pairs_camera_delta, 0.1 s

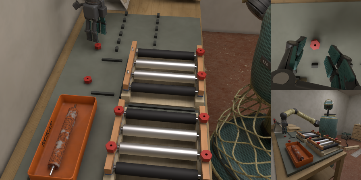R -162 -237 1294, 0 73 69, 42 -63 66, 55. Base. Camera 814, 0 -73 -69

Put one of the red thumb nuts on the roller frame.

position x=+1 y=+1 z=+1 rotation rx=-0.2 ry=-0.1 rz=-0.5 | base forward=+0 left=+0 turn_left=+0.0
